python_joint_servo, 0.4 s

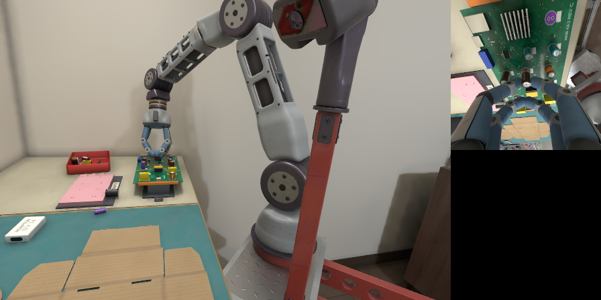R joints 8 20 104 16 73 129, 776 -3 885, -22 29 -93, -81 -58 1, 10, tips 18 -12 146, 18 14 146, -18 4 143, -18 -7 144. Torso joints 226. Base. Camera 224 591 1129, 43 -87 -26, -88 -46 8
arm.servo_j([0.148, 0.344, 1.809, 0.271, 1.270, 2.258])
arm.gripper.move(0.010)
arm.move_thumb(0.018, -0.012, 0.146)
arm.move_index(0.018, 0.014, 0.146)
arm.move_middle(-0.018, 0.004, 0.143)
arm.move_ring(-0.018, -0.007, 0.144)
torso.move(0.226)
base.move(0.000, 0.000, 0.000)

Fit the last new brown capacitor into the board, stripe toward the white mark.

arm.servo_j([0.146, 0.353, 1.822, 0.275, 1.247, 2.267])
arm.gripper.move(0.000)
arm.move_thumb(0.018, 0.006, 0.138)
arm.move_index(0.018, -0.012, 0.134)
arm.move_middle(-0.018, -0.012, 0.134)
arm.move_ring(-0.018, 0.010, 0.135)
